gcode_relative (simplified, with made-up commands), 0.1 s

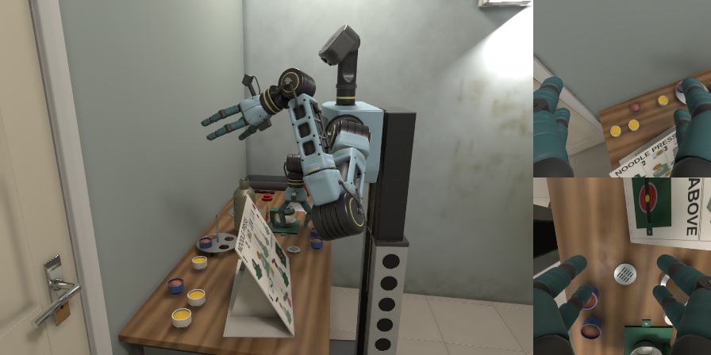R 211 -37 152, 2 13 -99, 100 -9 0, 68, tips 19 -42 131, 19 42 131, -19 42 131, -19 -42 131. L 395 302 547, 81 -31 -50, -44 -89 -16, 112, tips 19 66 131, 19 -66 131, -19 -66 131, -19 66 131. Base. Camera 230 1206 684, 7 -96 -28, -100 -7 -1

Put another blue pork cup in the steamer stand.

T1 G91 G1 X0.0 Y0.0 Z0.0 A0.0 B0.0 C0.0 S68.1
M100 (base) -10.9 -18.1 2.8
